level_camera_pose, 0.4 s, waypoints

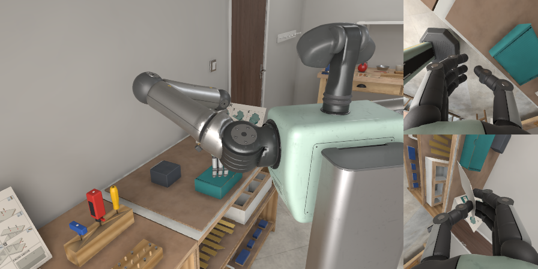R 373 575 1196, -66 58 48, -68 -73 -5, 0, tips 0 -3 141, 23 12 146, 0 9 144, -23 11 147. L 51 620 1027, -1 100 -1, -10 1 100, 11, tips 0 15 145, 23 -14 147, 0 -14 147, -23 -14 147. Base. Camera 1654, -1 40 92, 100 3 0
R593644549434558548432427495000t500500500i500500500m500500500r500500500 L513655507499600499490501600011t500500500i500500500m500500500r500500500 B500500500

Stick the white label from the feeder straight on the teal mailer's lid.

Rt500516489m500481491 L513655507499600499490501600013t500501500 B496531438
